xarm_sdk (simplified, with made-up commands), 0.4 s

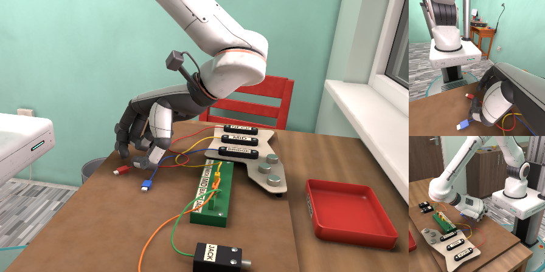R 431 33 791, -31 -35 -88, -76 65 1, 10, tips 25 44 155, 25 89 157, 9 62 105, -14 57 94, -30 55 84. Base. Camera 645 -515 1106, -12 91 -40, 99 15 6
arm.set_servo_cartesian([431.3, 33.2, 791.0, 179.5, -28.0, -130.4])
arm.set_gripper_position(61)
arm.move_thumb(24.6, 44.4, 154.8)
arm.move_index(25.2, 89.3, 157.1)
arm.move_middle(8.8, 61.6, 105.5)
arm.move_ring(-13.7, 57.0, 93.7)
arm.move_little(-30.0, 55.4, 84.3)
base.move(0.0, 0.0, 0.0)

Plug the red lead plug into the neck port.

arm.set_servo_cartesian([427.6, 25.7, 783.9, 179.4, -28.1, -132.7])
arm.move_thumb(24.7, 44.3, 154.7)
arm.move_index(25.0, 88.6, 156.8)
arm.move_middle(8.7, 61.9, 105.1)
arm.move_ring(-13.8, 57.1, 93.0)
arm.move_little(-29.7, 55.4, 84.3)
base.move(-0.1, 0.0, 0.0)
